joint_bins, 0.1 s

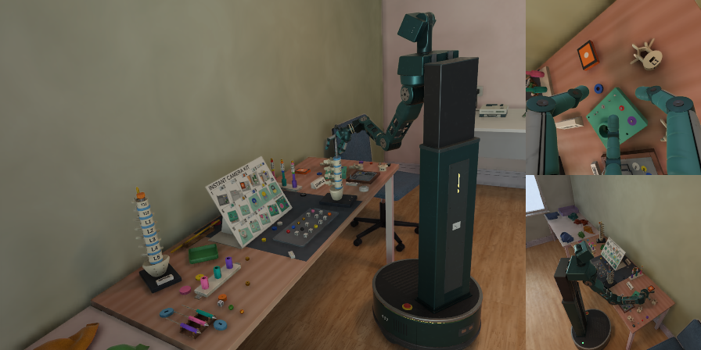R joints 8 30 79 66 -77 109, 636 93 126, 32 44 -84, -33 -78 -53, 64, tips 0 -50 152, 40 23 152, -22 13 152. Torso joints 612. Base. Camera -1322 1353 841, 88 -35 -33, -41 -91 -12

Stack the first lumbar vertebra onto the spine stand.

128 128 128 128 128 128 111 128 128 128 128 128 128 128 128 128 128 148 128 126
